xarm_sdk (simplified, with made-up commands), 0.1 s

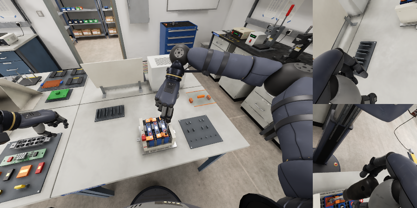R 412 -71 306, -1 1 -100, -89 45 1, 44, tips 15 17 124, 24 76 125, 6 76 125, -10 40 66, -22 39 59. L 390 401 242, 0 0 -100, -82 57 0, 19, tips 15 -23 125, 16 -70 125, 6 -43 74, -10 -40 66, -21 -39 59. Base. Camera 130 -3 674, 67 -4 -74, -5 -100 0
right.set_servo_cartesian([411.9, -70.7, 305.9, 179.2, 0.5, -116.5])
right.set_gripper_position(388)
right.move_thumb(14.7, 17.3, 124.3)
right.move_index(23.7, 76.1, 125.1)
right.move_middle(5.8, 75.9, 125.2)
right.move_ring(-9.9, 39.9, 66.4)
right.move_little(-21.7, 38.8, 59.3)
left.set_servo_cartesian([390.1, 401.1, 242.2, -179.9, 0.1, -125.1])
left.set_gripper_position(166)
left.move_thumb(15.3, -23.0, 124.6)
left.move_index(15.5, -70.2, 125.4)
left.move_middle(6.4, -43.2, 73.8)
left.move_ring(-9.8, -39.9, 66.0)
left.move_little(-21.0, -39.2, 59.4)
base.move(0.0, 0.0, 0.0)

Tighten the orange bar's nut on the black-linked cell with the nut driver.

right.set_servo_cartesian([412.3, -72.0, 305.5, 179.8, 0.0, -115.2])
right.set_gripper_position(383)
right.move_thumb(14.8, 16.9, 124.3)
right.move_index(23.9, 75.5, 125.1)
right.move_ring(-9.9, 39.8, 66.4)
right.move_little(-21.4, 38.8, 59.3)
left.set_servo_cartesian([389.6, 400.6, 242.7, -179.9, 0.1, -125.1])
left.set_gripper_position(165)
left.move_thumb(15.7, -23.3, 124.6)
left.move_index(15.4, -69.9, 125.4)
left.move_middle(6.4, -43.7, 73.9)
left.move_ring(-9.9, -39.8, 66.0)
left.move_little(-20.7, -39.2, 59.4)
base.move(0.1, 0.2, 0.0)
